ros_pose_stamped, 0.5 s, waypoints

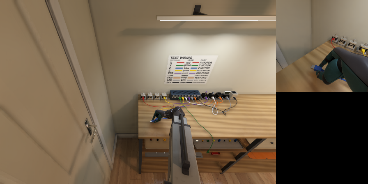R 591 -165 897, -1 50 -86, 100 3 0, 0, tips 15 33 122, 17 60 122, 7 32 72, -8 28 66, -17 31 58. Base. Camera 35 145 1704, 74 -23 -64, -30 -95 0
pose: {position: {x: 0.5910, y: -0.1654, z: 0.8969}, orientation: {x: -0.674, y: -0.692, z: -0.182, w: 0.186}}
gripper: {position: 0.0000}
thumb: {thumb_x: 0.0154, thumb_y: 0.0331, thumb_z: 0.1219}
index: {index_x: 0.0166, index_y: 0.0596, index_z: 0.1218}
middle: {middle_x: 0.0070, middle_y: 0.0320, middle_z: 0.0722}
ring: {ring_x: -0.0083, ring_y: 0.0283, ring_z: 0.0665}
little: {little_x: -0.0167, little_y: 0.0307, little_z: 0.0577}
base: {forward: 0.0000, left: 0.0000, turn_left: 0.000}

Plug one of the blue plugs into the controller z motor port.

pose: {position: {x: 0.5914, y: -0.1656, z: 0.9073}, orientation: {x: -0.673, y: -0.692, z: -0.183, w: 0.186}}
gripper: {position: 0.0005}
thumb: {thumb_x: 0.0164, thumb_y: 0.0421, thumb_z: 0.1189}
index: {index_x: 0.0173, index_y: 0.0536, index_z: 0.1208}
middle: {middle_x: 0.0066, middle_y: 0.0314, middle_z: 0.0724}
ring: {ring_x: -0.0085, ring_y: 0.0277, ring_z: 0.0657}
little: {little_x: -0.0162, little_y: 0.0309, little_z: 0.0586}
